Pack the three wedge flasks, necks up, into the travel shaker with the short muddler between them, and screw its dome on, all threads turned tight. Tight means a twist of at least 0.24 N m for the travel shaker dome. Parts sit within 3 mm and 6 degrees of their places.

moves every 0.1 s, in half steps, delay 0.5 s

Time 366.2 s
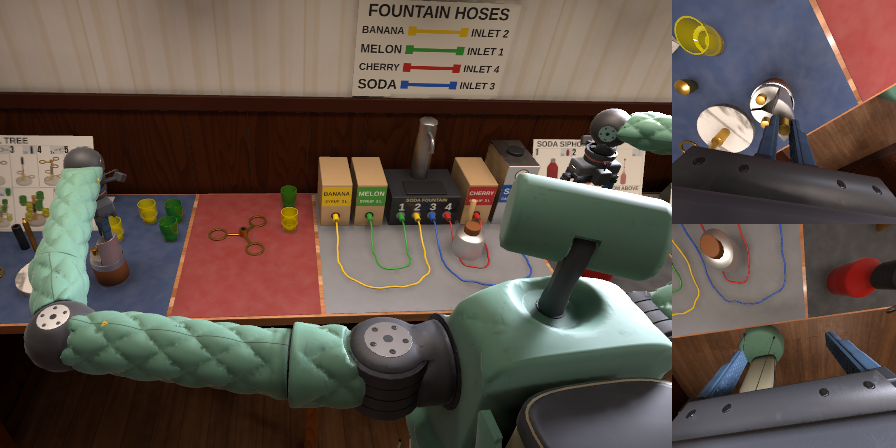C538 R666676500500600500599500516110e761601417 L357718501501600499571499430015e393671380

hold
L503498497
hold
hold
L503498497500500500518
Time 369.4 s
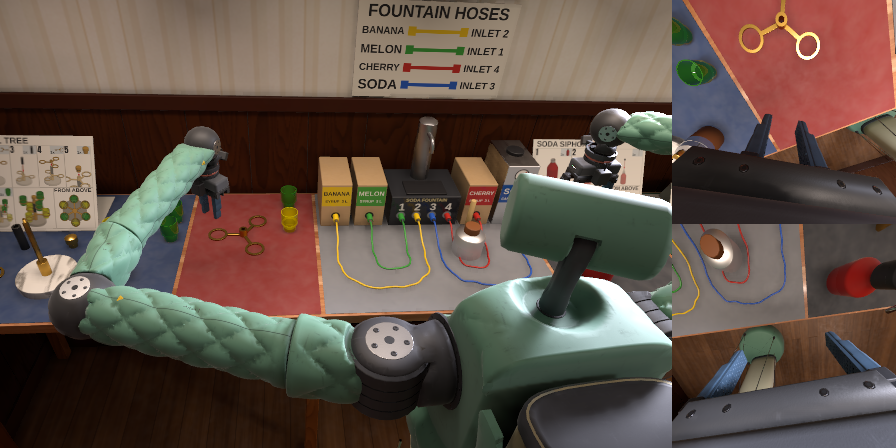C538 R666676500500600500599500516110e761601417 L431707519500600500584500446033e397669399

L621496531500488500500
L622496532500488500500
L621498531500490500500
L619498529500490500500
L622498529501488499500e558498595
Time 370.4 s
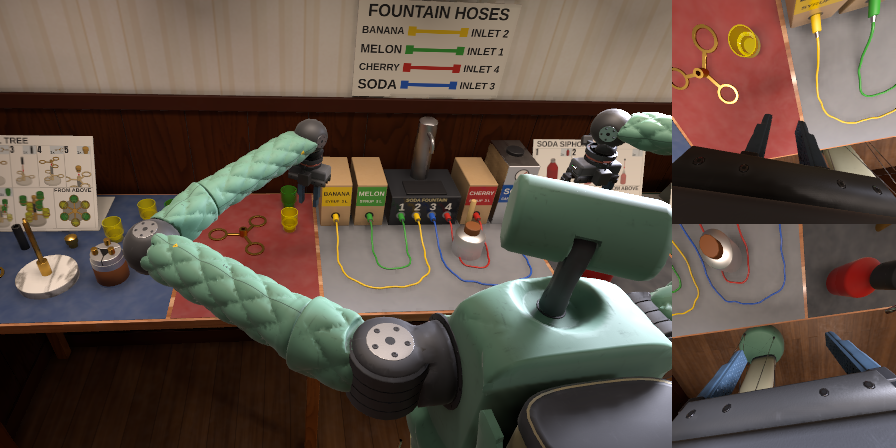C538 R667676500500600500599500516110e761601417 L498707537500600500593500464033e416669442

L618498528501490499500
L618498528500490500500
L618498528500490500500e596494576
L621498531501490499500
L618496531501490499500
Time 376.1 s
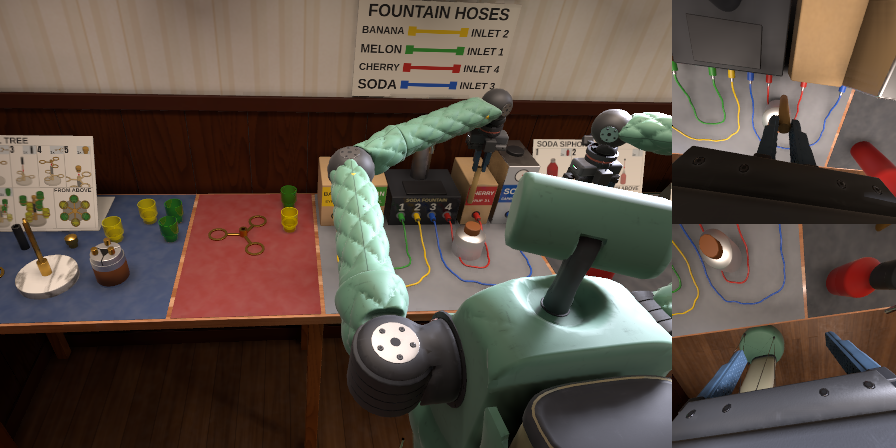C538 R667676500500600500599500516110e760600417 L618690568500600501600500497016e509655499

L375496465e396496455
L376500467
L372498465
L374498464
L379498466
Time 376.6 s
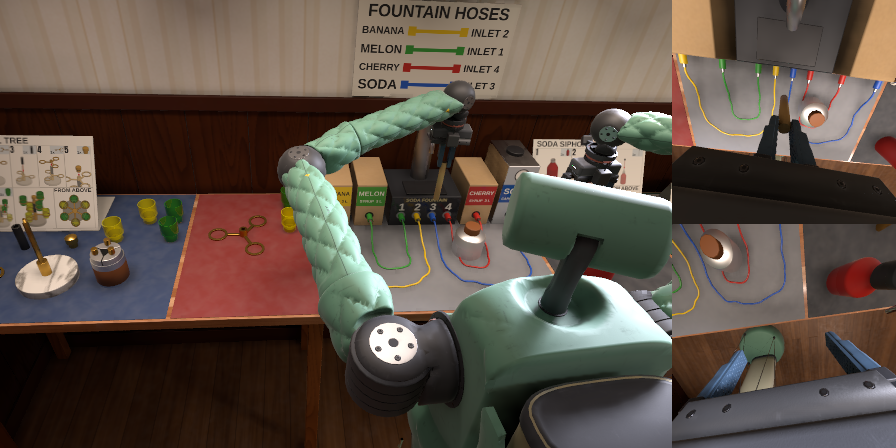C538 R667676500500600500599500516110e761600417 L586687560500600501600500497016e477652491

L379498466
L376498467
L376498467
L378498465
L375498465e431506428
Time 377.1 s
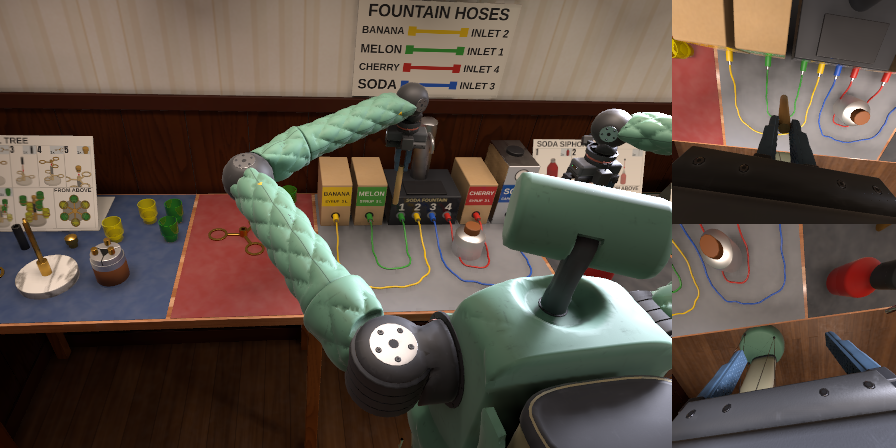C538 R667676500500600500599500516110e761601417 L552687552500600500600500497016e450654475

L376498467
L376498467
L379498466
L376498467
L376498467
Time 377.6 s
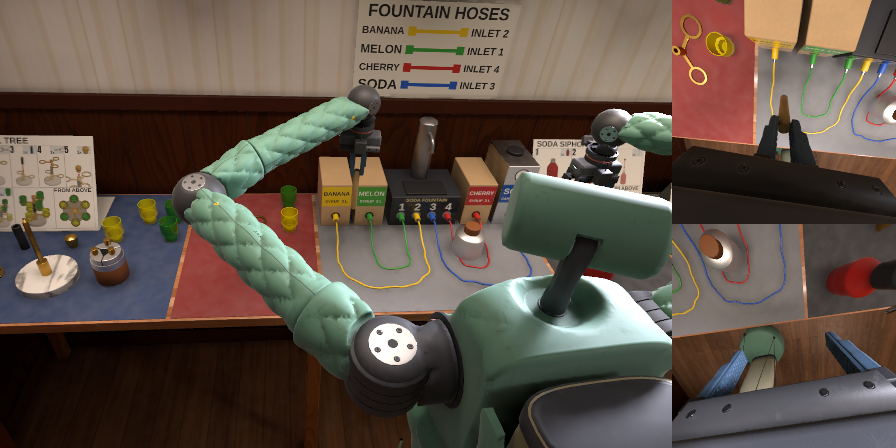C538 R667676500500600500599500516110e761601417 L519687544500600500600500497016e427656456

L378496465e461508431
L378496465e465504433
L376496467e468506433
L379498466e472508437
L376496467e476506441
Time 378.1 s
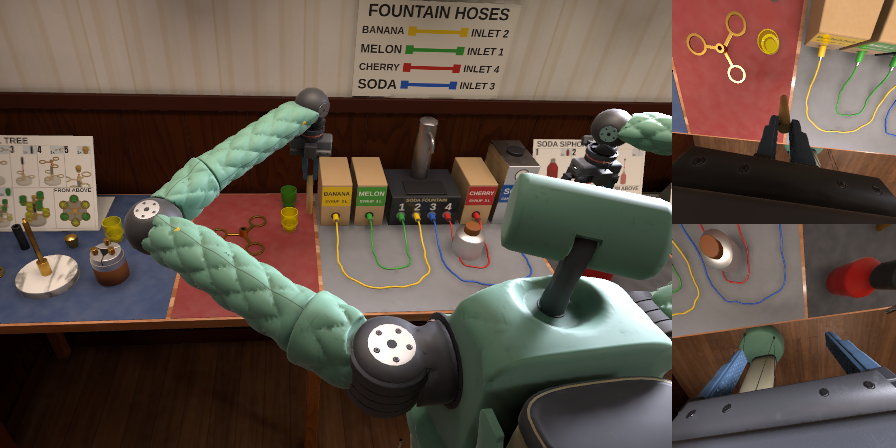C538 R667676500500600500599500516110e761601417 L485687536500600500600500497016e411659434

L378496465e479508444
L381498468e484508451
L379498466e485506449
L379496466e488506458
L382496466e491504466
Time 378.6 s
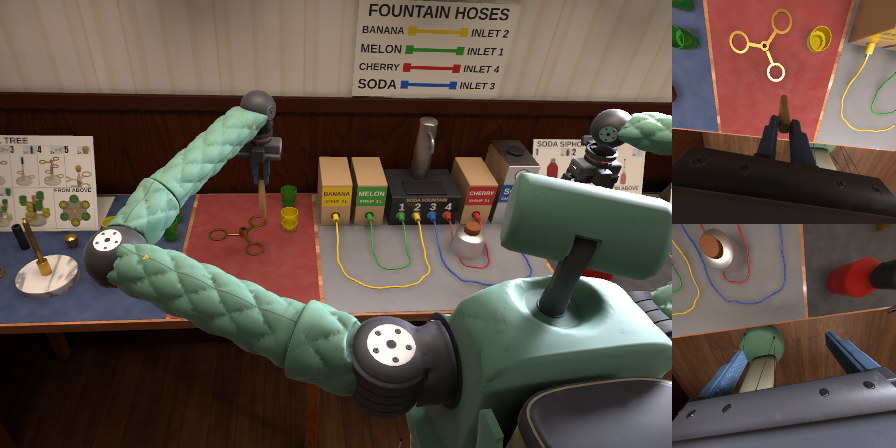C538 R666676500500600500599500516110e761601417 L452687527500600500600500497016e401660413

L379498466e492502468
L379496466e494504472
L379494466e495504476
L382496466e497500486
L379496466e498500487
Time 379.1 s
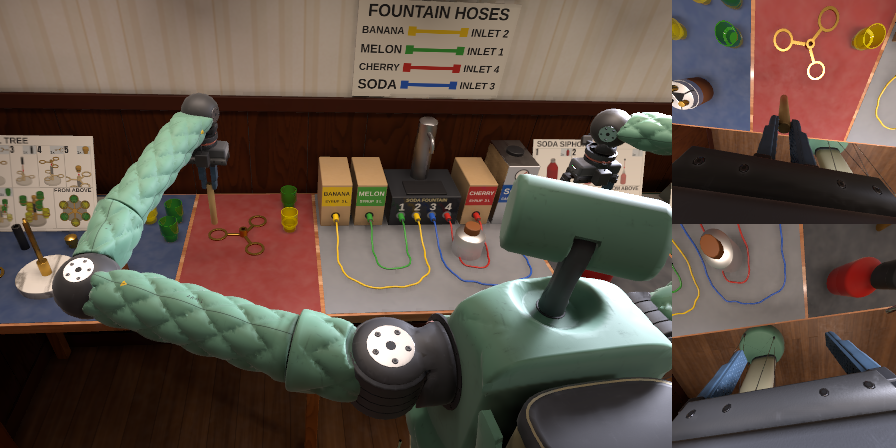C538 R666675500500600500599500516110e761601417 L419687519500600500600500497016e396662397

L382496466
L385496466
L386500468
L402510475
L429520481
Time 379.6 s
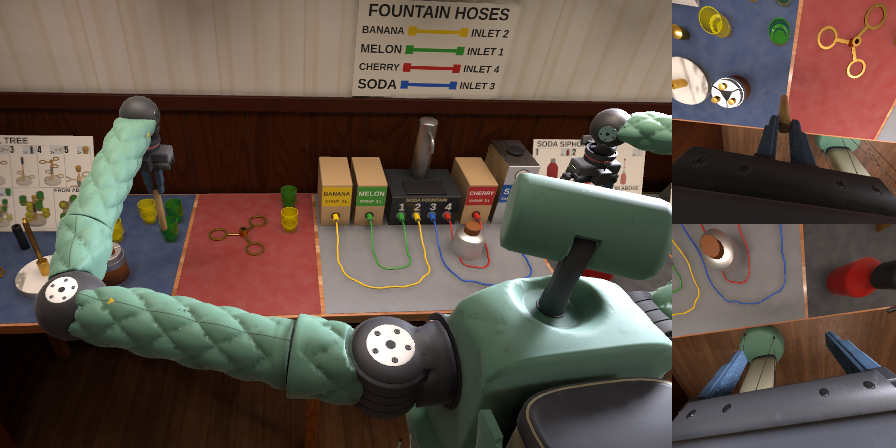C538 R666676500500600500599500516110e761601417 L385687511500600500600500497016e395662388

L463528489
L490524496
L501510499
L504498499500500500500
hold
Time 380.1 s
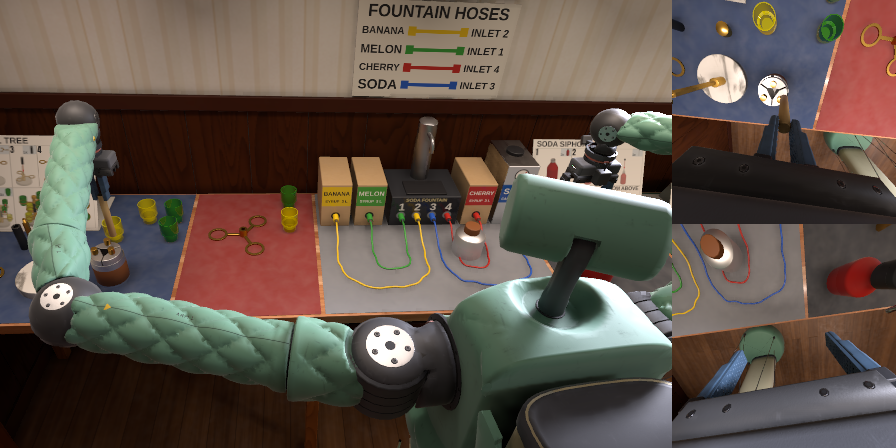C538 R666675500500600500599500516110e761601417 L354689504500600500600500497016e394663387

hold
hold
L504496499
L507496498
L507496498
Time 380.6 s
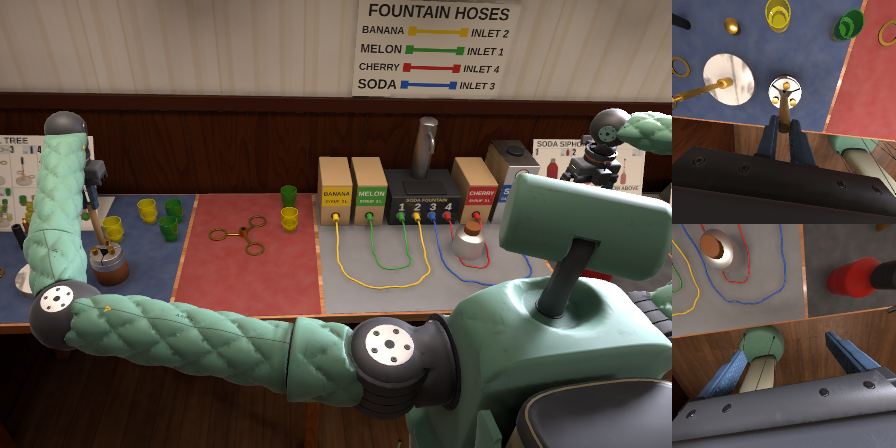C538 R666676500500600500599500516110e761601417 L351693503500600500600500497016e394664386

hold
hold
L503512500
L503528500
L501530499
L501522499
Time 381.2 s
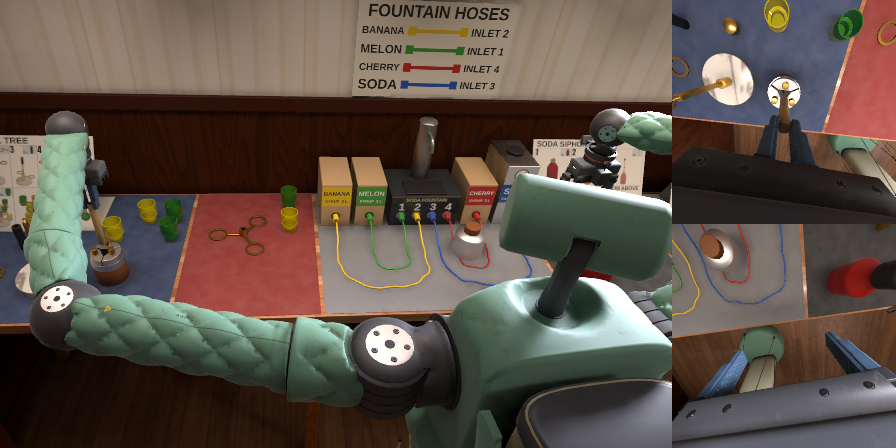C538 R666676500500600500599500516110e761601417 L352694503500600500600500497016e394664386

L503520497
L503520497
L503532497e502500510
L504546499
L501556499
L501562499
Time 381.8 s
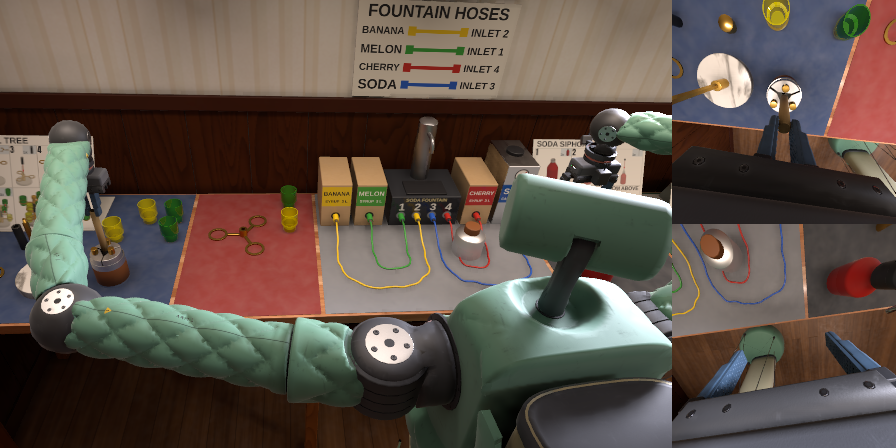C538 R666675500500600500599500516110e761601417 L352701503500600500600500497016e394666385

L501558499
L503550497
L503536497
L504520499
L504508499
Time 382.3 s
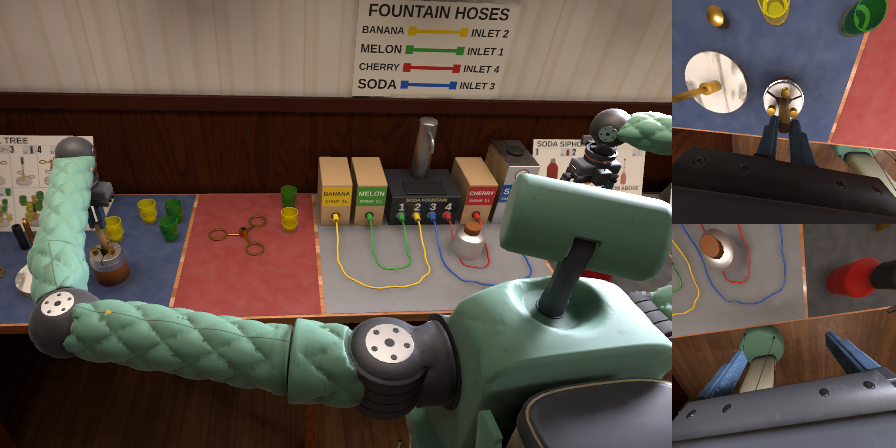C538 R666676500500600500599500516110e761601417 L352714503500600500600500497016e394668384

hold
hold
L501496499500500500540
L501496499500500500540
L501496499500500500540
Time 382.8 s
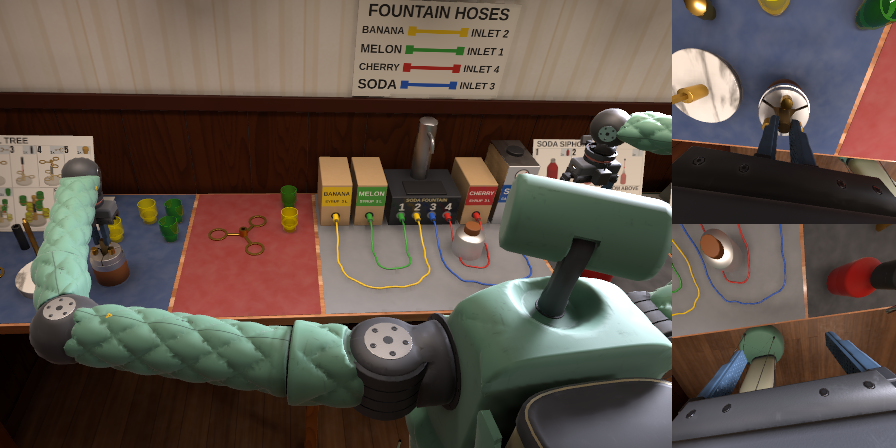C538 R666675500500600500599500516110e761601417 L352725503500600500600500497016e394670383

L503496497500500500536
hold
hold
hold
hold
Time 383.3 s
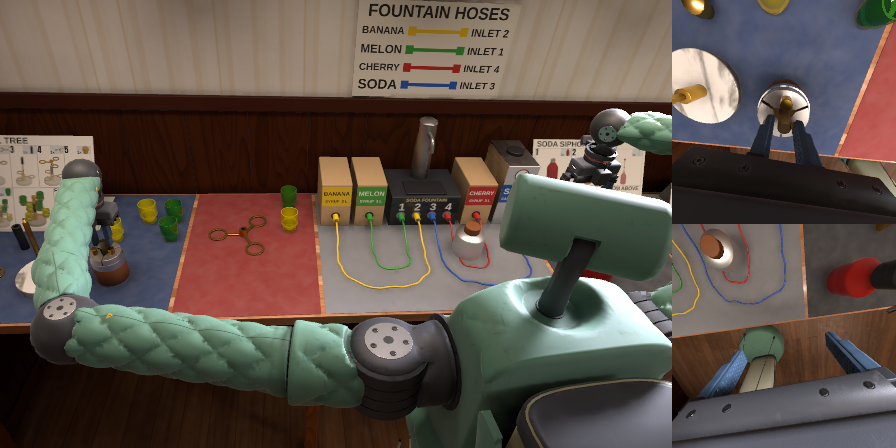C538 R666676500500600500599500516110e761601417 L352725503500600500600500497048e394670384

L503486500
L503470500
L511456500
L527450501500498500500
L555458506500494500500
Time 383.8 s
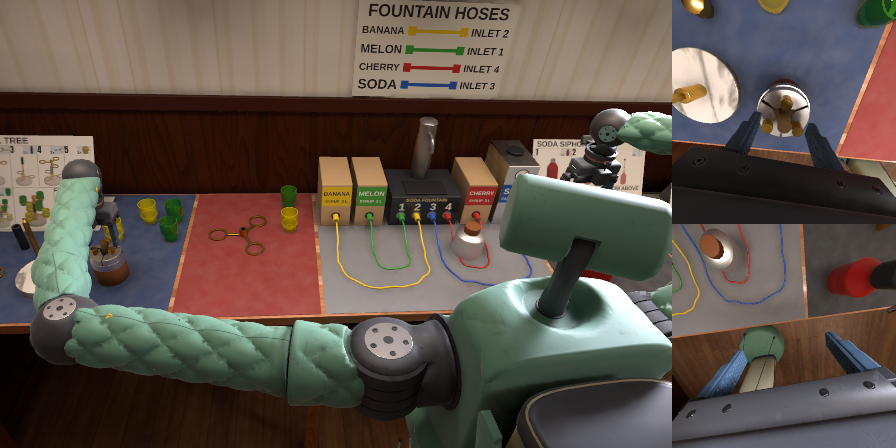C538 R666676500500600500599500516110e761601417 L352725503500600500600500497062e394670383

L592476514500492500500
L615492519500492500500
L623496519500492500500e500500508
L626496519500490500500e500498517
L625496521500490500500e500498523
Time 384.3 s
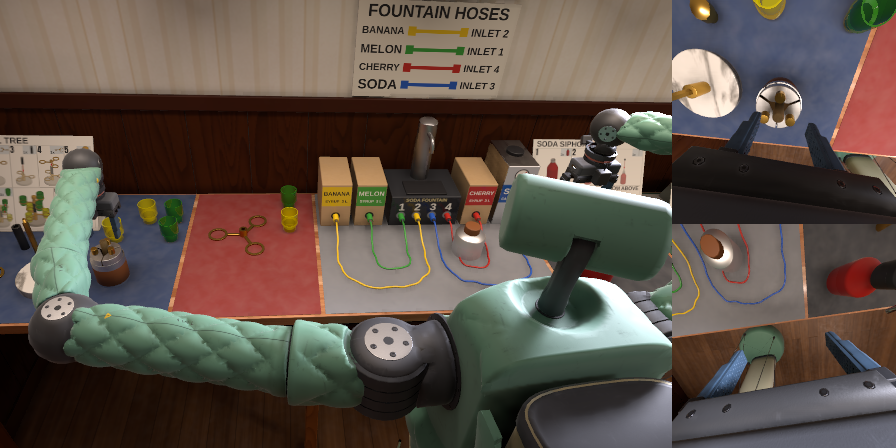C538 R666675500500600500599500516110e761601417 L358716504500600500600500499062e394669383

L628498521500490497500
L623496519500488497500
L626498519500488500500
L623496519500488500500
L628496521501486499500e508498555
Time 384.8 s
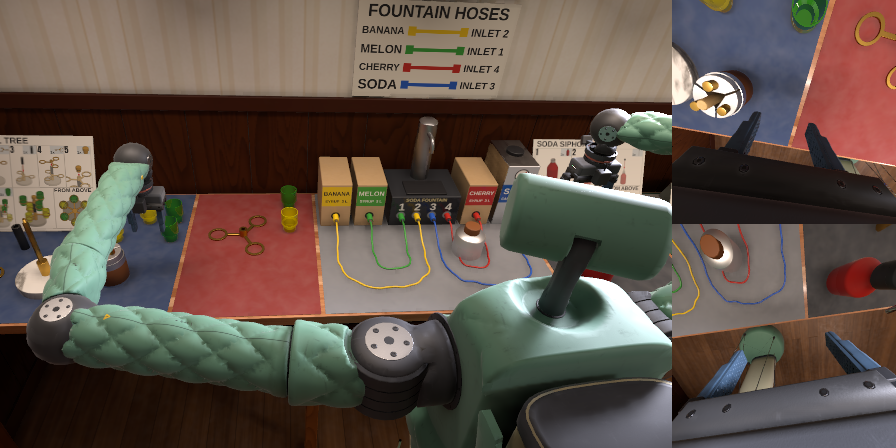C538 R666676500500600500599500516110e761601417 L390716509499600500600501508062e394669383

L626496519500486497500
L623494519499486499500
L628496521500486500500
L625496521500486500500e518500573
L626498519500484500500e522500577
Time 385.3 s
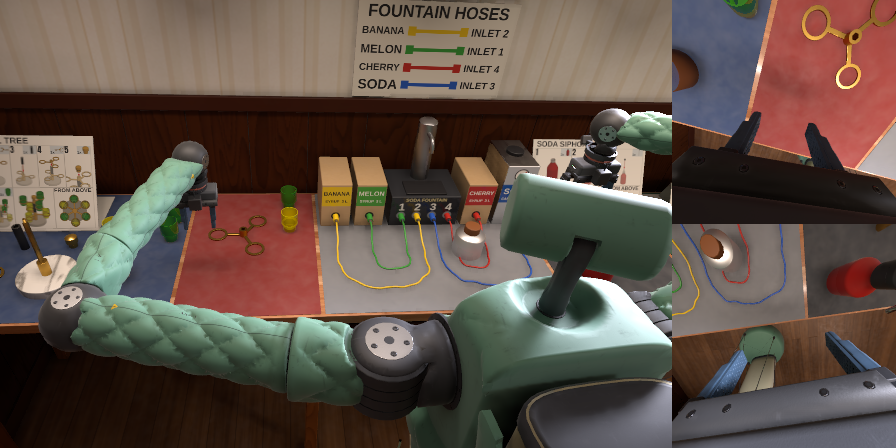C538 R666676500500600500599500516110e761601417 L424716515500600500598500519062e395669392

L623496519501484499500e527502582
L626498519500484497500e530502584
L625496518499484499500
L623496519500486500500
L623496519500486500500
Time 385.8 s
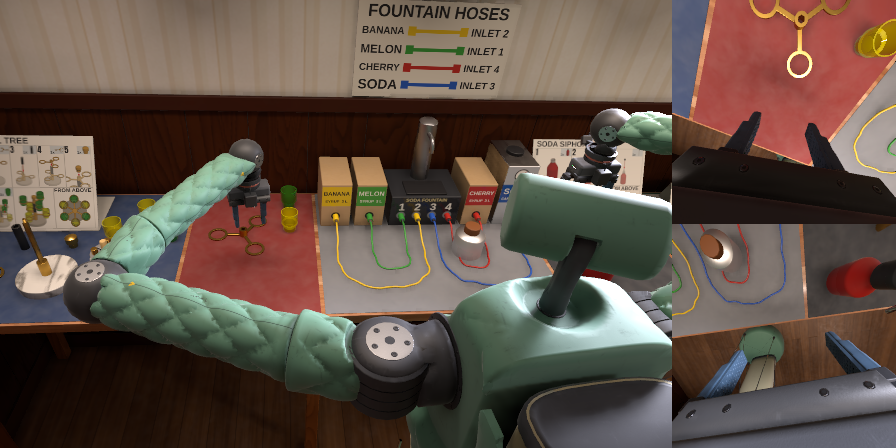C538 R666676500500600500599500516110e761601417 L457715520499600500594501533062e399669408

L621498519500484500500
L625498518501484499500e555498595
L622498518501484499500
L623496519501486499500
L621496519500486500500
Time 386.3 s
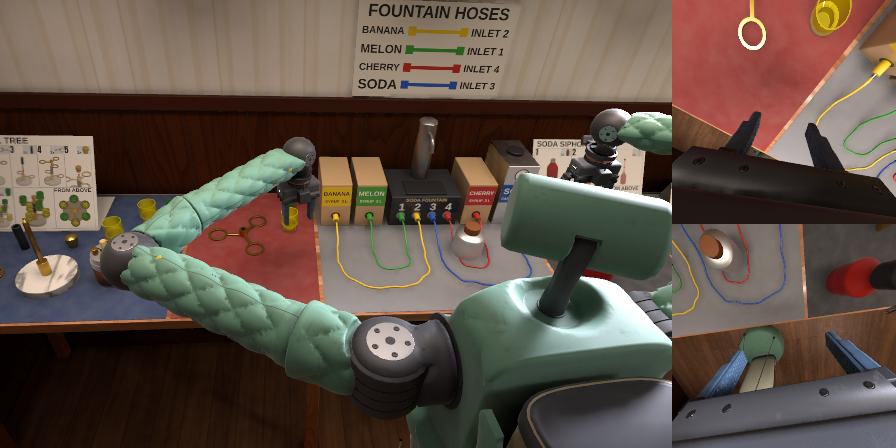C538 R667676500500600500599500516110e761601417 L491715525500600499589500546062e409669430

L622496518500484500500
L619498518501486499500e579498585
L618498519501486499500
L621496519501486499500
L619496518500486500500
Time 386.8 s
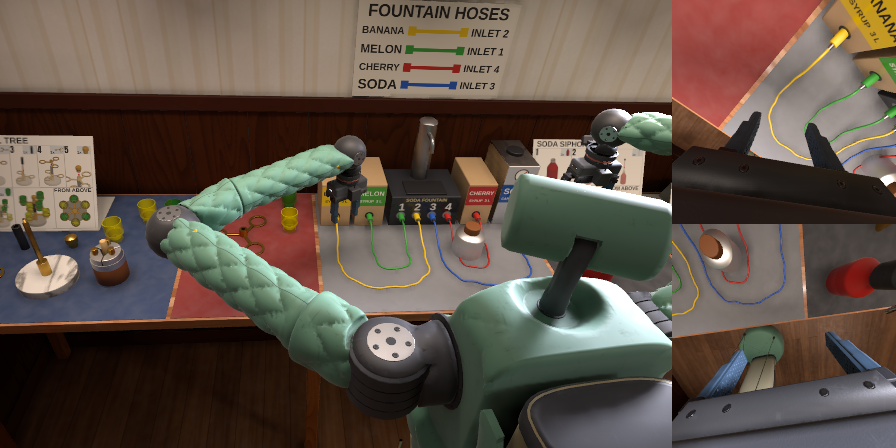C538 R667676500500600500599500516110e761601417 L525715531500600500581500559062e425669454

L622496518500488500500
L619498518501488499500
L618498517501488499500
L619496518501488499500
L622496518501488499500
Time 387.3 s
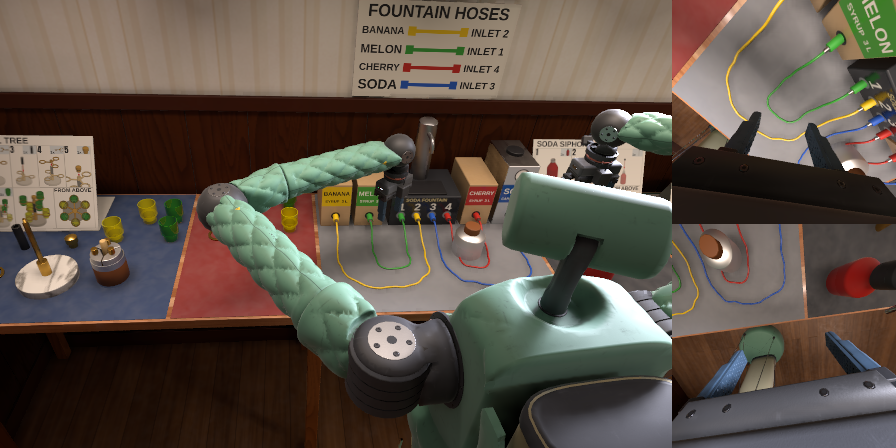C538 R667676500500600500599500516110e761601417 L559715536500600499572501569062e449668476

L622496518501490499500
L621496519501490499500
L612502517501492499500
L602514515500492500500
L571524510500494500500
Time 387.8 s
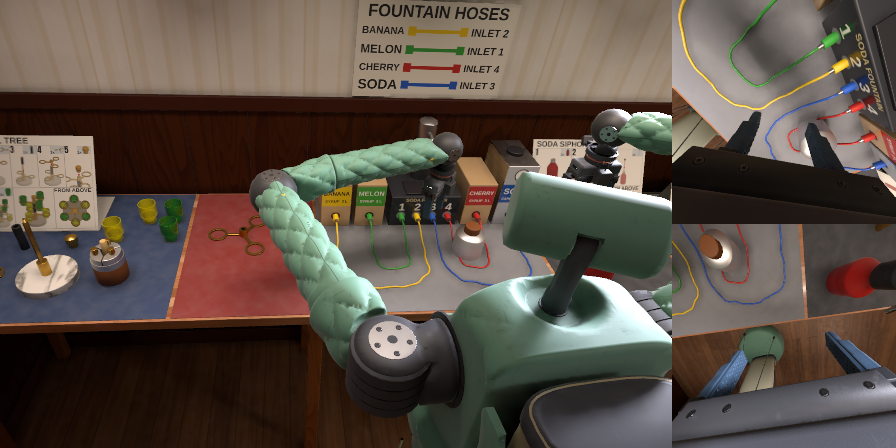C538 R667676500500600500599500516110e761600417 L592715542500600500564500577062e477668491

L535532504503496500500
L506526500
L497512497
hold
hold
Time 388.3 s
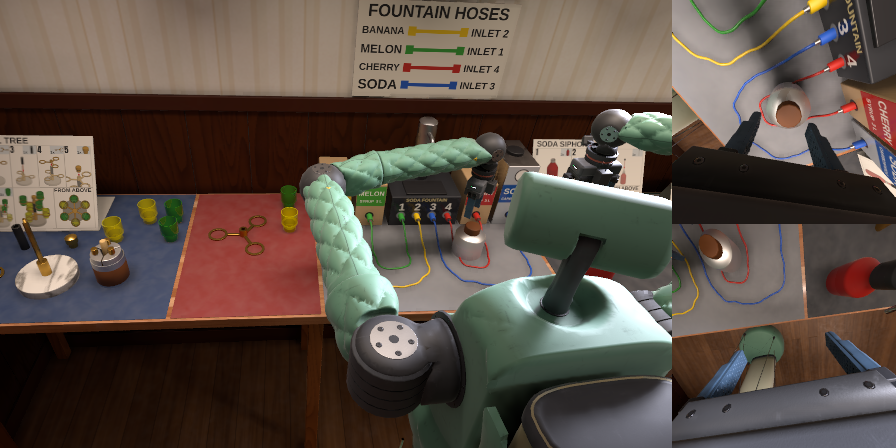C538 R667676500500600500599500516110e760600417 L621719546500600499557501582062e504669499

hold
hold
hold
L494498497
L493498496
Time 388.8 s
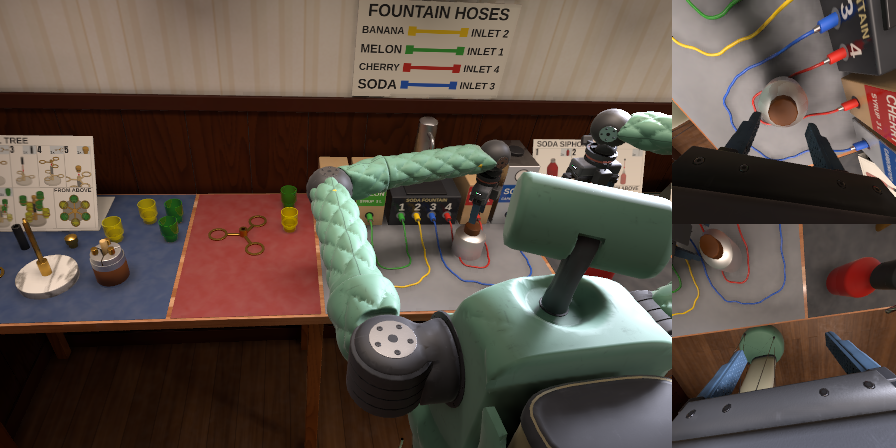C538 R667676500500600500599500516110e760600417 L622722546500600500557500582062e505671499

hold
hold
L499498499500500500514
L499512499499506499500
L499528496499512499500
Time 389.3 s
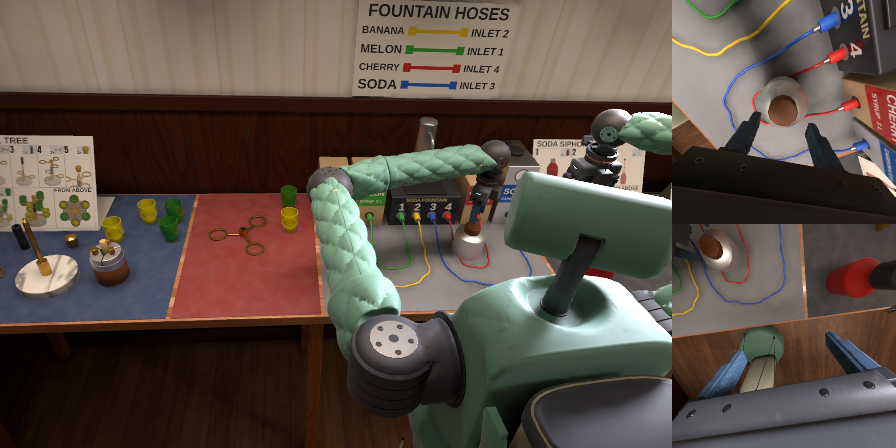C538 R667676500500600500599500516110e760600417 L622723546500600500557500582062e504671499

L499538496500510500500
L497538497
L497536497
L499530496
L500516497
hold
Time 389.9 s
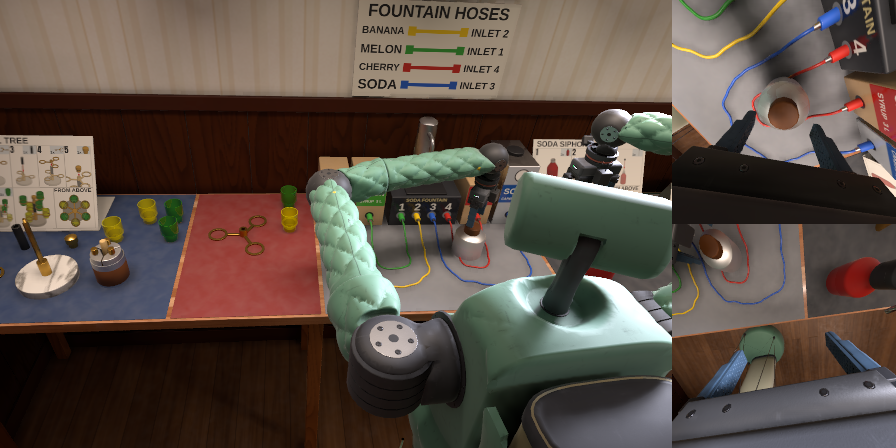C538 R667676500500600500599500516110e760600417 L622727546500600499561500579076e504675499

hold
hold
hold
L497496497501500499460
L497496497501500499460
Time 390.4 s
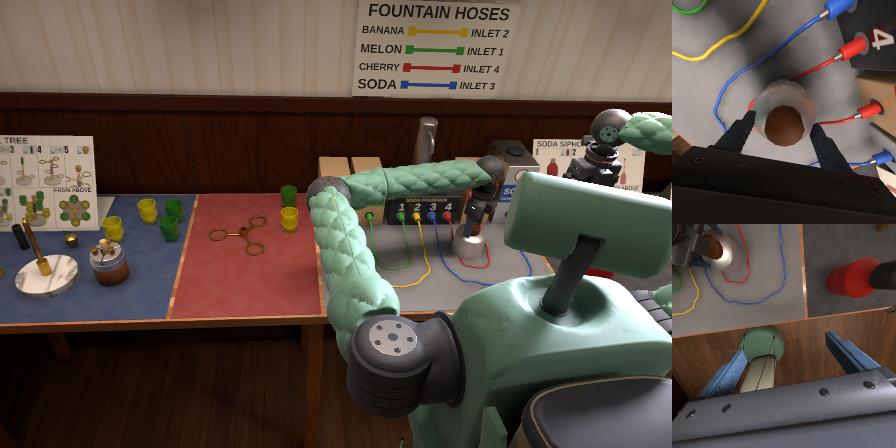C538 R667676500500600500599500516110e760600417 L622735546500600500562500579076e504678499

L499496499500500500460
L500496497500500500460
L500498497500500500490
L499496499500500500490
L497494497500500500490
L497480497
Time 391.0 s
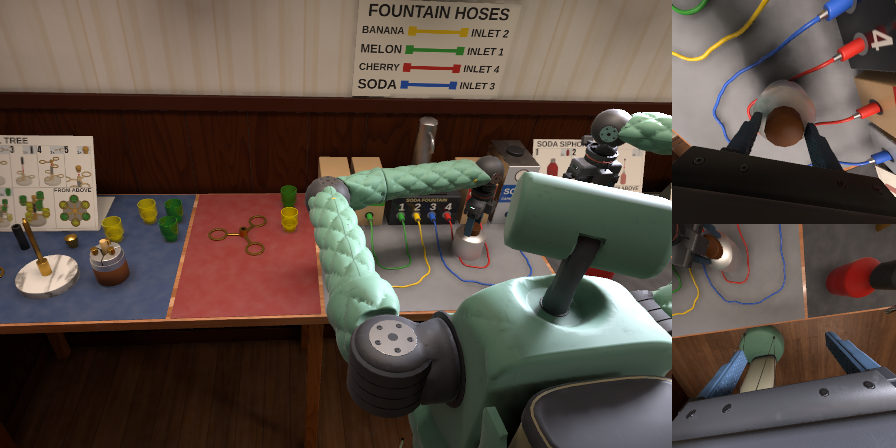C538 R667676500500600500599500516110e760600417 L622735546500600500562500579048e504678499

L499458499
L500428497
L499402496
L494384494500498500500
L486378495500492500500
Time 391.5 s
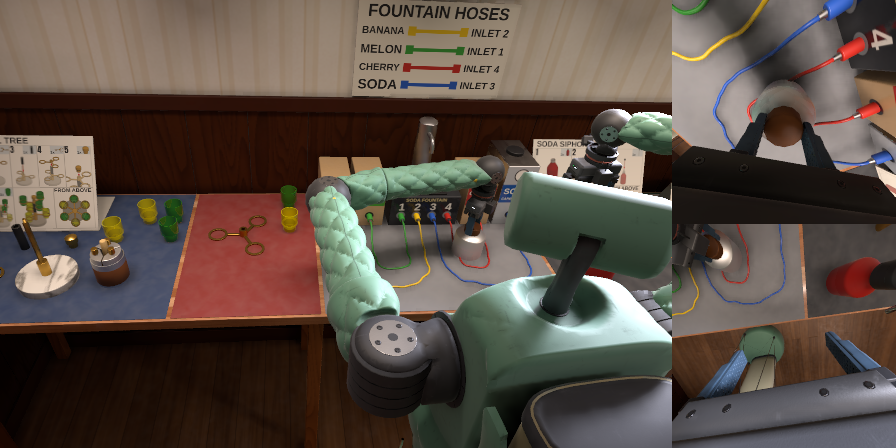C538 R667676500500600500599500516110e760600417 L621734546500600500562500579048e504677499

L457388492500486500500
L426410487500482500500
L396444483500480500500
L381474479500480500500
L371492478499478499500
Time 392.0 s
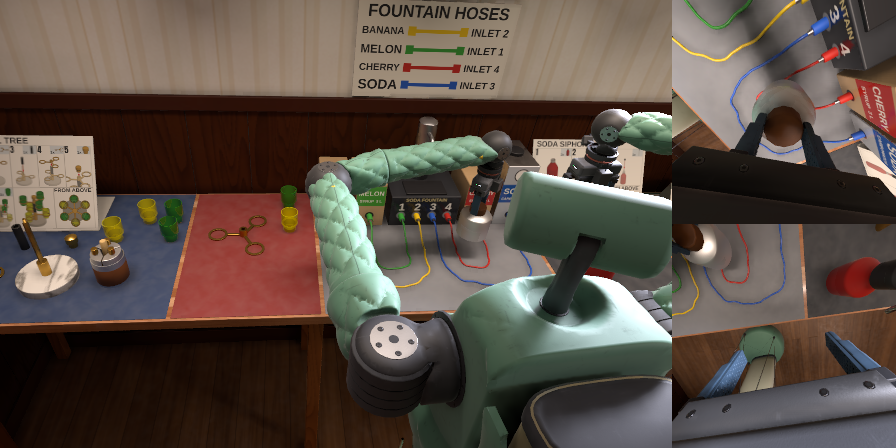C538 R667676500500600500599500516110e760600417 L620708546500600500560500580048e503664499

L377496478499478499500
L377498478499478501500e406506456
L378498476499478501500e410502452
L377498478500476500500
L374498478500476500500
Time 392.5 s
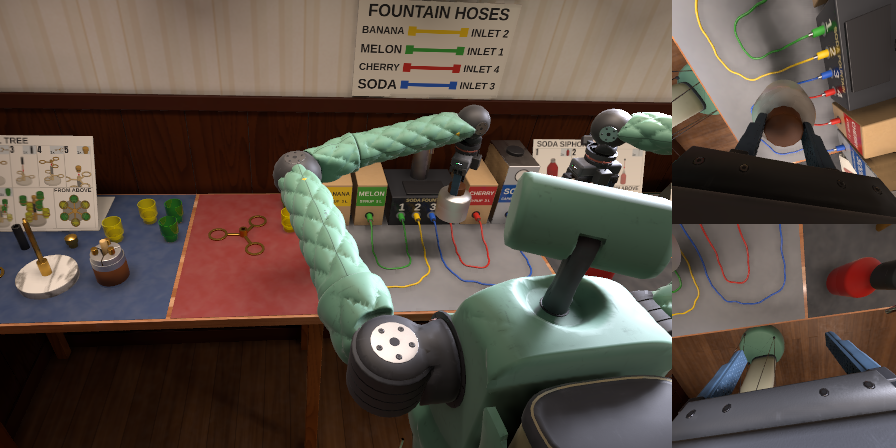C538 R666676500500600500599500516110e760600417 L593696542501600500544499590048e478658492

L371498478500474500500
L374500478499474501500
L374498478499472501500
L375498476500472500500
L377496478500472500500
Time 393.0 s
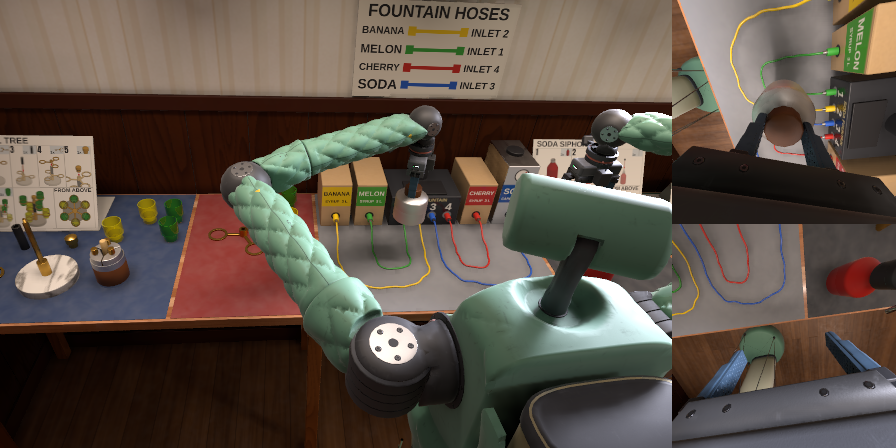C538 R667676500500600500599500516110e761601417 L560696537501600501523499597048e450659476

L374498478500472500500e435502423
Re490488516 L372496477500472500500
L374496478500472500500e442510422
L374494478500470500500e451514427
L375504476497470500500e455512426
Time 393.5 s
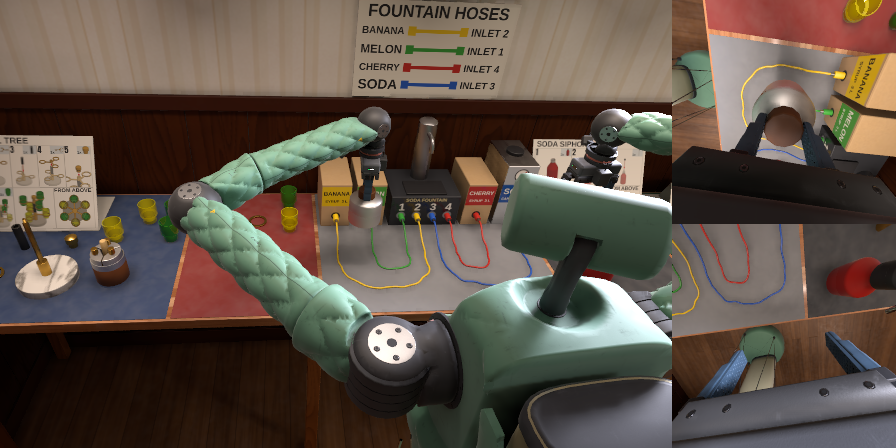C538 R667676500500600500599500516110e761601417 L526696532500600500497500600048e427661456

L377496481500472500500
L377498481500472500500
L379494478500472500500
L375496476499472501500
L377496478500472503500
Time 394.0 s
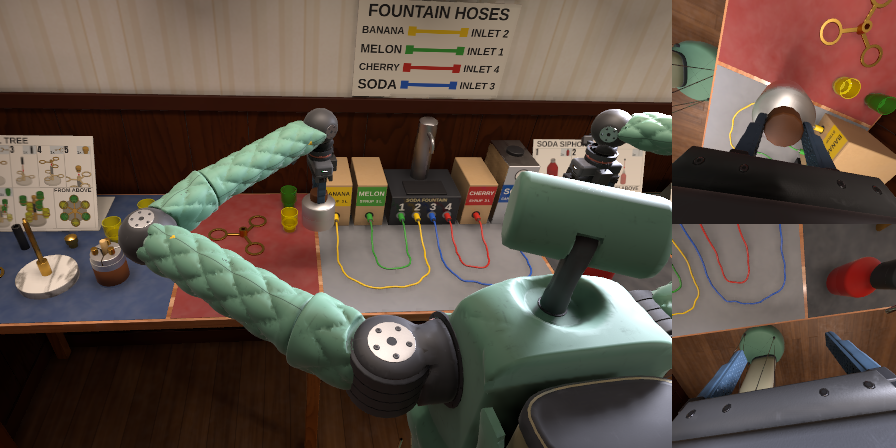C538 R667676500500600500599500516110e761601417 L492696527501600500470500595048e410662432

L379498481501472501500e479500441
L378498479500472500500
L379496478500474500500
L377498478500474500500
L381496479500476500500
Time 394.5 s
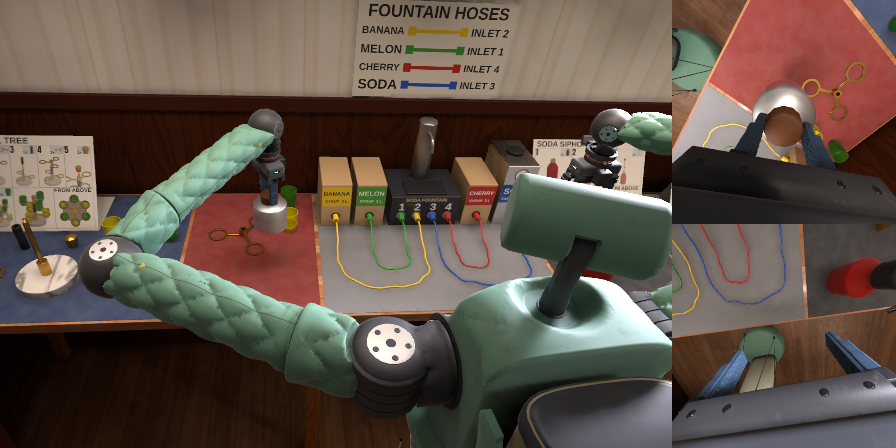C538 R666676500500600500599500516110e761601417 L458696522501600500446500584048e401664412

L381494479500476503500
L377494478500476503500
Re490492510 L381494479500478500500e497498480
L378496479500478500500e498494487
L378494479500478503500
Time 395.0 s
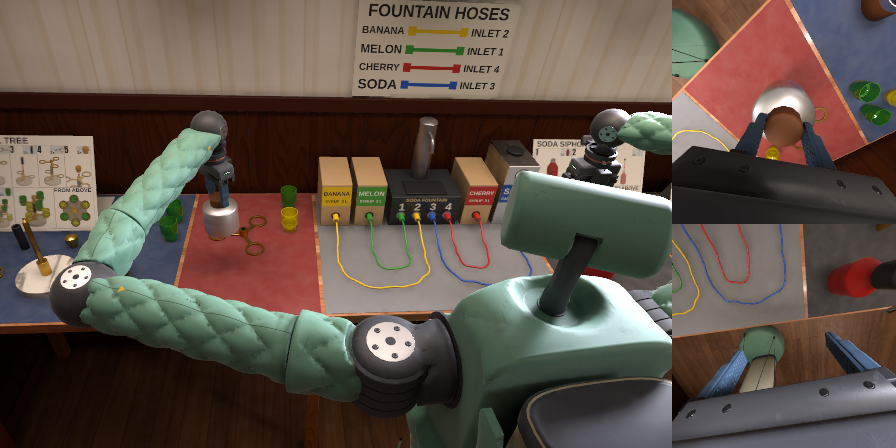C538 R666676500500600500599500516110e761600417 L424697518502600500427501568048e396665396

L381494479500480503500
L384494479501482501500
L385496481501484501500
L389494482501486501500
L405494483500488503500
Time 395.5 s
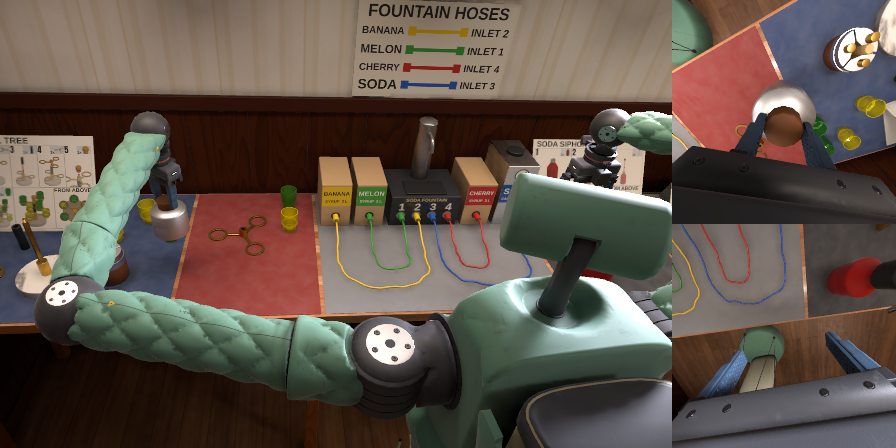C538 R666676500500600500599500516110e761601417 L390697512501600500414501551048e394665388

L433500488500492503500
L462504494499496501500
L486500497500498500500
L499496499
hold
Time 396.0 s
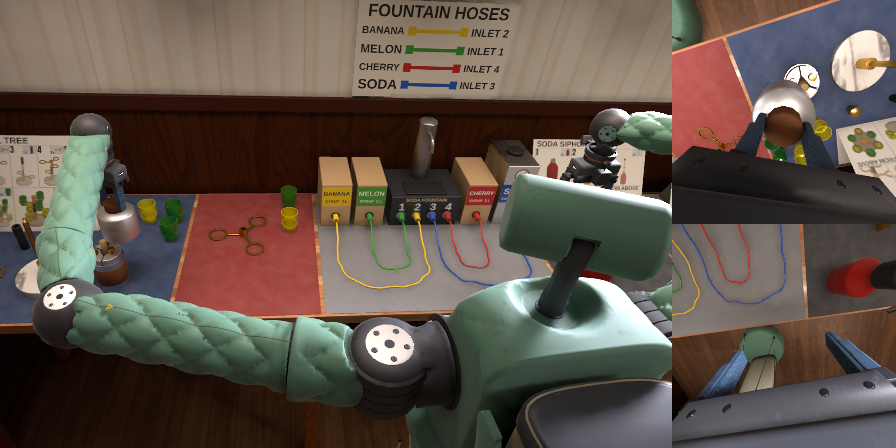C538 R666675500500600500599500516110e761601417 L358697508501600500407501537048e394665388

hold
hold
hold
hold
L507494498
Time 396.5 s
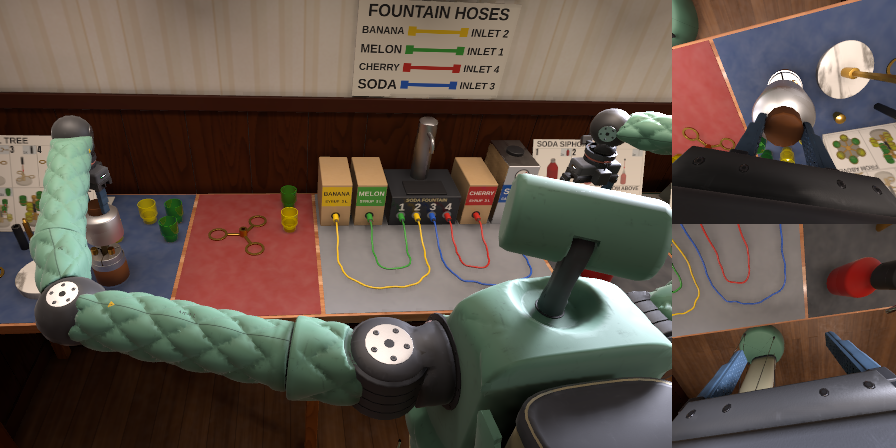C538 R666676500500600500599500516110e761601417 L353698507501600500406501535048e395665389

L508494500
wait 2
L503494497
L501494496
L497498486500500503500
L495506476e498498490
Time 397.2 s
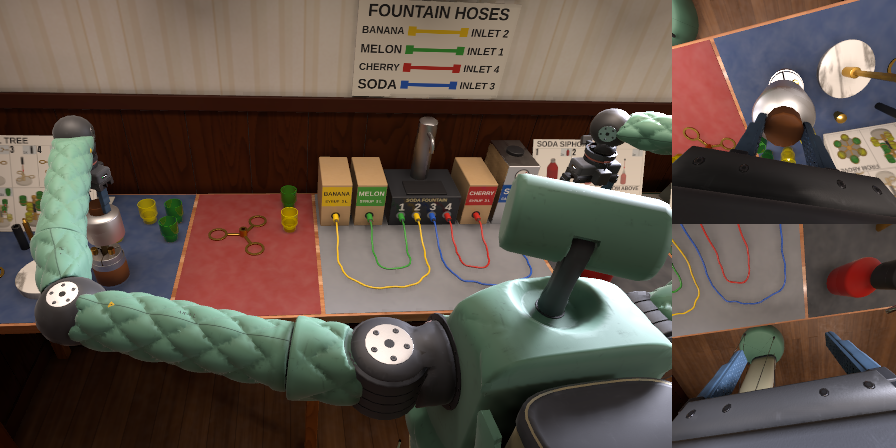C538 R666676500500600500599500516110e761601417 L353698507501600500406501535048e395665389

L495524476e498502490
L497538483e500508492
L500546492
L501544496
L501536499
L501520499
L504512499
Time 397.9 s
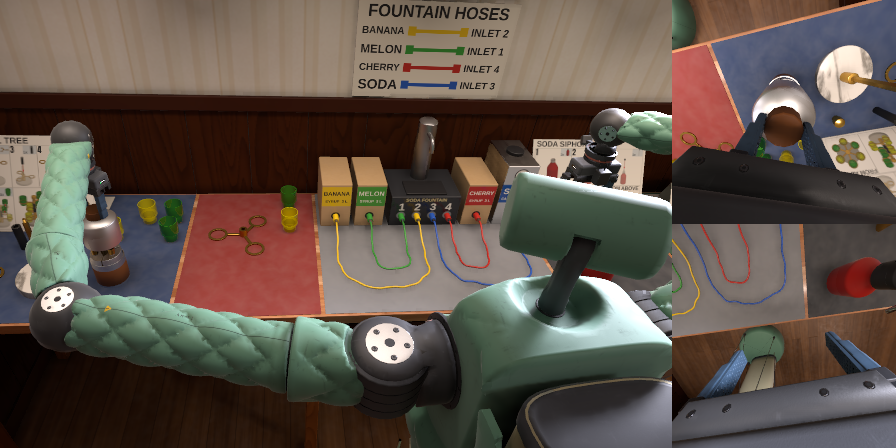C538 R666676499500600500599500516110e761601417 L352703503500600500406500535048e394666384

L503508497
L503502497
hold
hold
L501500499
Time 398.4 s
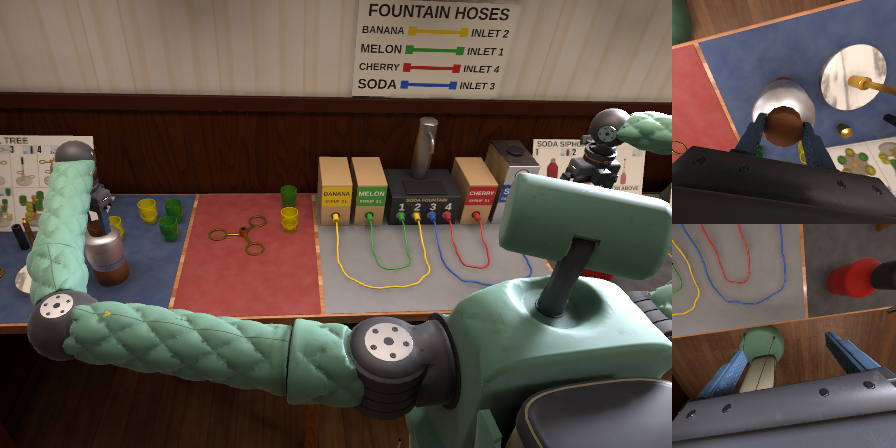C538 R666676500500600500599500516110e761601417 L352713503500600500406500535048e394668383

L501502499501506501500
L503502497501530501500
L501502499500558500500
L501502499499582501500
L501502499500596503500
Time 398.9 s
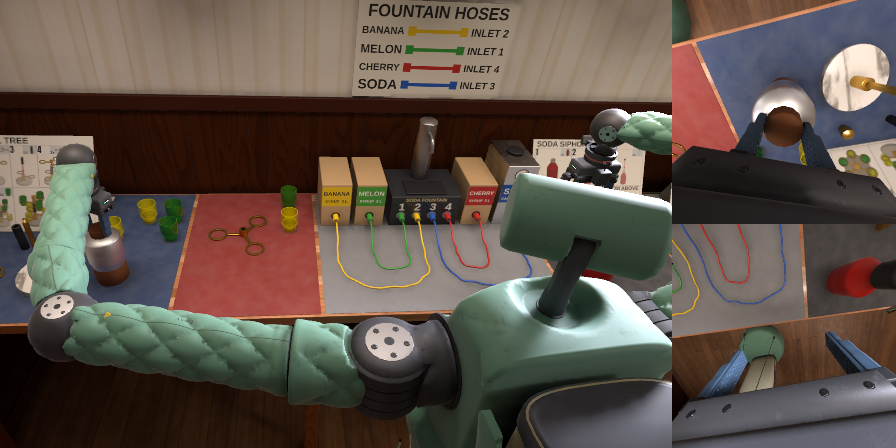C538 R666676500500600500599500516110e761600417 L352714503500600500406500535048e394668383

L501502499501602501500
L501502499500602500500e499498510
L501502499501604501500
L503502497501602501500
L503502497501604501500
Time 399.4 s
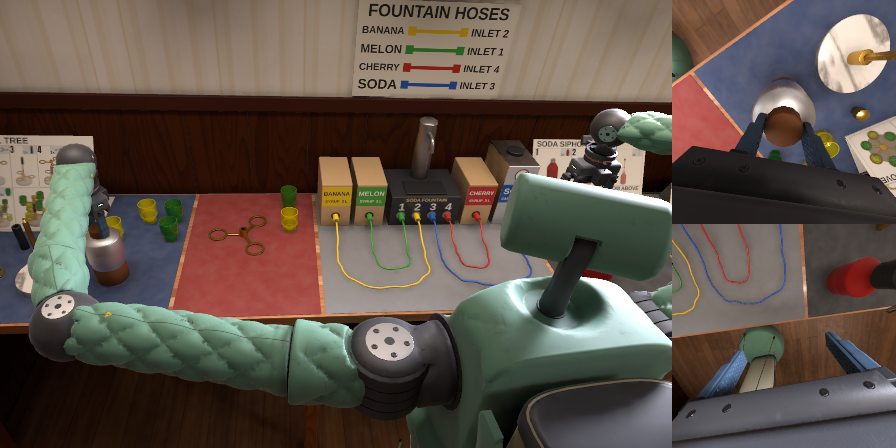C538 R666676500500600500599500516110e761600417 L352715503500600500434500575048e394669384

L501502499500602500500
L501502499500602500500
L503502497500602500500e499498510
L503502497500602500500
L503502497500602500500
